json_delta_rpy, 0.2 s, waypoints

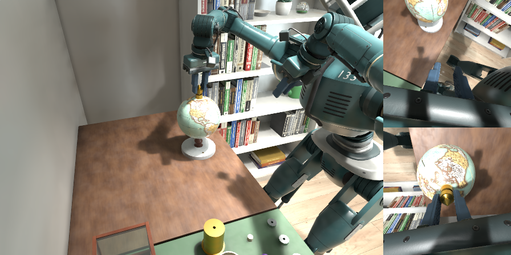R 418 -240 264, 2 -11 -99, 98 18 0, 25. L 247 -27 318, 12 -46 -88, -97 -26 1, 26. Base. Camera 704 518 616, -27 -80 -53, -95 32 -1

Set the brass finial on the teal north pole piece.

{"right": {"position": {"x": 0.1, "y": 1.1, "z": -1.0}, "rotation": {"roll": 0.5, "pitch": 0.0, "yaw": -31.5}, "grip": 0.00}, "left": {"position": {"x": -0.3, "y": 0.1, "z": -0.1}}}
